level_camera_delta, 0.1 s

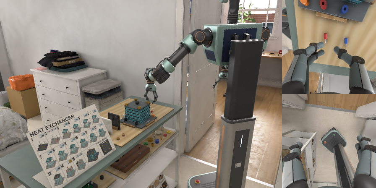R 703 632 1871, 0 100 -1, 90 0 -43, 126, tips 0 -80 143, 12 78 144, -12 79 144. L 60 658 1679, 0 100 1, -89 -1 45, 24, tips 0 21 145, 12 -20 147, -12 -20 146. Base. Camera 759, -1 33 94, 100 3 0

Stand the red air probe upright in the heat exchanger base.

R500500500t500501500i500500500m500500500 L506532480500500500500t500500500i500500500m500500500 B500500500
